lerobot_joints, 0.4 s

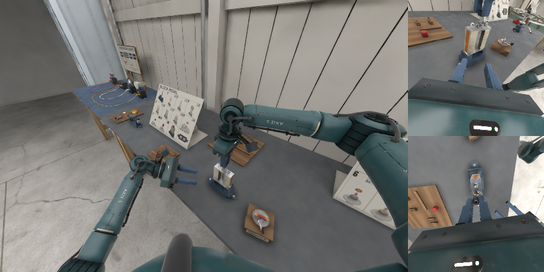R joints 86 38 -86 104 -93 92 -159, 445 -139 165, 0 0 -100, -71 71 0, 16. L joints 24 7 -18 83 -98 85 -75, 452 -20 91, -12 -93 -34, -99 14 -2, 40. Torso joints 447. Base. Camera 115 -12 549, 79 -11 -60, -14 -99 0
{"right_j1.pos": 85.8, "right_j2.pos": 38.2, "right_j3.pos": -86.4, "right_j4.pos": 104.5, "right_j5.pos": -92.9, "right_j6.pos": 91.9, "right_j7.pos": -159.1, "right_grip.pos": 14, "left_j1.pos": 24.1, "left_j2.pos": 6.6, "left_j3.pos": -18.1, "left_j4.pos": 82.7, "left_j5.pos": -98.0, "left_j6.pos": 85.3, "left_j7.pos": -75.0, "left_grip.pos": 37, "t1.pos": 446.9, "forward.pos": 0.0, "left.pos": 0.0, "turn_left.pos": 0.0}

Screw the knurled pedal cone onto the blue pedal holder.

{"right_j1.pos": 84.9, "right_j2.pos": 38.1, "right_j3.pos": -86.7, "right_j4.pos": 104.6, "right_j5.pos": -93.6, "right_j6.pos": 90.8, "right_j7.pos": -158.9, "right_grip.pos": 0, "left_j1.pos": 24.1, "left_j2.pos": 6.6, "left_j3.pos": -18.1, "left_j4.pos": 82.7, "left_j5.pos": -98.0, "left_j6.pos": 85.3, "left_j7.pos": -75.0, "left_grip.pos": 37, "t1.pos": 446.9, "forward.pos": 0.3, "left.pos": 0.1, "turn_left.pos": 0.0}
